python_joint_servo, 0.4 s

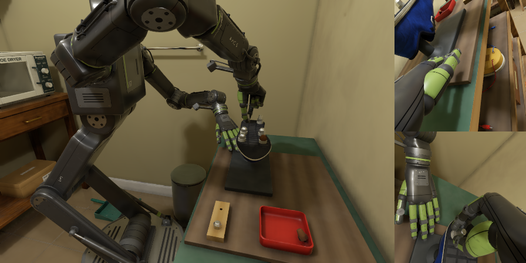R joints 118 34 -127 101 120 -30 -14, 490 -69 169, 0 1 -100, 46 89 1, 8, tips 11 36 124, 23 55 124, 7 63 127, -10 42 56, -22 42 51. L joints 30 30 -44 104 63 -62 -29, 430 38 -3, 5 -15 -99, -31 94 -16, 28, tips 56 -104 74, 26 -141 100, 4 -153 102, -18 -145 97, -40 -123 85. Torso joints 397. Base. Camera 364 -771 400, -5 92 -38, 100 5 -2
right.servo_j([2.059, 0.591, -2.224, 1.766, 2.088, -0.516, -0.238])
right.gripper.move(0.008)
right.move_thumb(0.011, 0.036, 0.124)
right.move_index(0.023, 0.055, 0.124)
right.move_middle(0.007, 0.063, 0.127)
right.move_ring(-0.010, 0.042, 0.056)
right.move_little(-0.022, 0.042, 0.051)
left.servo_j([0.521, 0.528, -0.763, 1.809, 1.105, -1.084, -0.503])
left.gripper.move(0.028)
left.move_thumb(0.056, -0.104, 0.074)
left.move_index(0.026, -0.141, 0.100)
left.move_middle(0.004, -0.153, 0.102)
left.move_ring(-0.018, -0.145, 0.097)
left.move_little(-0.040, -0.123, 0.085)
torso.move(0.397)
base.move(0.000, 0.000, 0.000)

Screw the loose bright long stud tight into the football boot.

right.servo_j([2.060, 0.583, -2.228, 1.757, 2.082, -0.518, -0.238])
right.gripper.move(0.000)
right.move_thumb(0.010, 0.036, 0.123)
right.move_index(0.023, 0.054, 0.124)
right.move_middle(0.007, 0.064, 0.127)
right.move_little(-0.021, 0.041, 0.051)
left.servo_j([0.543, 0.514, -0.793, 1.784, 1.077, -1.137, -0.477])
left.gripper.move(0.014)
left.move_index(0.027, -0.143, 0.097)
left.move_middle(0.007, -0.130, 0.121)
